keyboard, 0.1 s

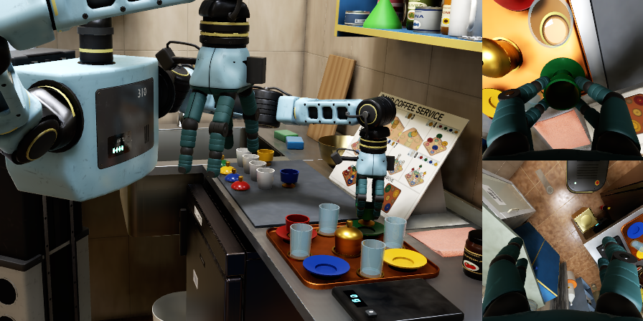R -19 191 731, 0 100 0, 37 0 93, 112, tips 19 -66 131, 19 66 131, -19 66 131, -19 -66 131. L 304 455 1281, 1 100 0, 14 0 99, 34, tips 19 24 131, 19 -26 131, -19 -25 131, -19 25 131. Base. Camera 526, 1 27 96, 100 -3 0

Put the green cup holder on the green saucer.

L> f5 x15
